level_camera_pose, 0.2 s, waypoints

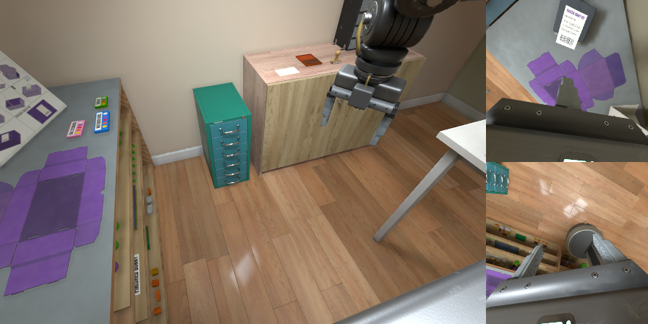R 227 323 399, -1 100 0, 82 1 -57, 96. L -693 377 196, 1 100 0, -91 0 41, 0. Base. Head -18 47. Camera 672, 0 73 68, 100 0 0
R557581350499600500582501443096 L327594299501600500409500541000 B500500500 E500500

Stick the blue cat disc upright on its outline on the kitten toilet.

R556581350499600500582501443096 L319606295501600500400501498000
